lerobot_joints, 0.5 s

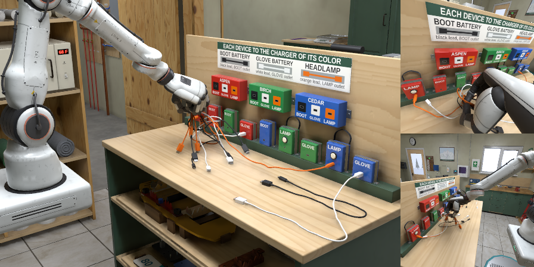R joints -8 6 122 -63 16 105, 671 74 129, 30 33 -89, 77 -63 2, 0, tips 24 49 155, 27 69 155, 9 64 89, -14 61 79, -31 60 72. Torso joints 517. Base. Camera -276 -1300 570, 55 78 -30, 81 -58 -2
{"j1.pos": -7.8, "j2.pos": 6.1, "j3.pos": 122.3, "j4.pos": -62.9, "j5.pos": 16.3, "j6.pos": 105.0, "grip.pos": 0, "thumb_x.pos": 23.5, "thumb_y.pos": 49.3, "thumb_z.pos": 154.7, "index_x.pos": 27.4, "index_y.pos": 69.2, "index_z.pos": 155.0, "middle_x.pos": 9.4, "middle_y.pos": 64.3, "middle_z.pos": 88.6, "ring_x.pos": -14.1, "ring_y.pos": 60.9, "ring_z.pos": 79.1, "little_x.pos": -31.3, "little_y.pos": 59.5, "little_z.pos": 72.2, "t1.pos": 516.5, "forward.pos": 0.0, "left.pos": 0.0, "turn_left.pos": 0.0}

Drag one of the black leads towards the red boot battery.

{"j1.pos": -9.6, "j2.pos": 5.6, "j3.pos": 122.0, "j4.pos": -61.4, "j5.pos": 17.5, "j6.pos": 103.5, "grip.pos": 0, "thumb_x.pos": 26.4, "thumb_y.pos": 65.0, "thumb_z.pos": 147.6, "index_x.pos": 30.4, "index_y.pos": 56.1, "index_z.pos": 146.9, "middle_x.pos": 9.3, "middle_y.pos": 64.4, "middle_z.pos": 88.6, "ring_x.pos": -14.7, "ring_y.pos": 60.9, "ring_z.pos": 78.7, "little_x.pos": -30.5, "little_y.pos": 59.1, "little_z.pos": 72.3, "t1.pos": 516.6, "forward.pos": 0.0, "left.pos": 0.0, "turn_left.pos": 0.0}
